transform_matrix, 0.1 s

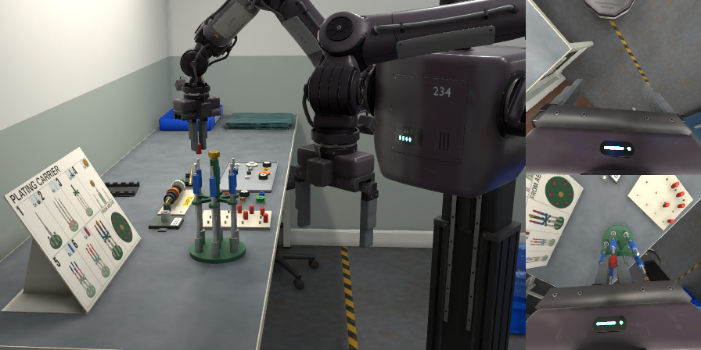R 237 -586 286, 0 0 -100, -99 10 0, 13. L 506 77 314, 0 0 -100, 0 100 0, 110. Base. Camera 1198 642 659, -67 -69 -28, -72 70 -1
right matrix: -0.102 -0.995 0.000 0.237 -0.995 0.102 0.002 -0.586 -0.002 0.001 -1.000 0.286; gripper: 0.013
left matrix: -1.000 0.000 -0.003 0.506 0.000 1.000 0.002 0.077 0.003 0.002 -1.000 0.314; gripper: 0.110
base: 0.000 0.000 0.000

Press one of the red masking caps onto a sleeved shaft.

right matrix: -0.102 -0.995 0.000 0.237 -0.995 0.102 0.002 -0.589 -0.002 0.001 -1.000 0.283; gripper: 0.000
left matrix: -1.000 0.000 -0.002 0.506 0.000 1.000 0.001 0.077 0.002 0.001 -1.000 0.315
